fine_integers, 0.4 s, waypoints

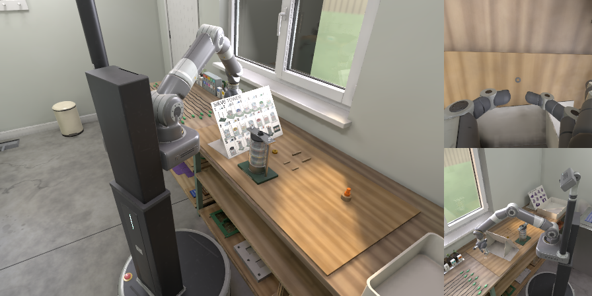R 699 176 84, -1 0 -100, 93 -36 -1, 26, tips 0 -25 158, 30 124 157, 0 23 160, -30 125 157. Base. Camera -479 -742 780, 64 55 -53, 65 -76 0
69940,17602,8360,-25857,-17744,157,2551,0,-2546,15827,3034,12442,15699,0,2335,16013,-3034,12471,15678,0,0,0

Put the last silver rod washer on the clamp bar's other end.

69909,17420,1123,-25874,-17776,-7,2491,0,-2535,15832,3034,12402,15744,0,2344,16005,-3034,12477,15755,-2,0,-2
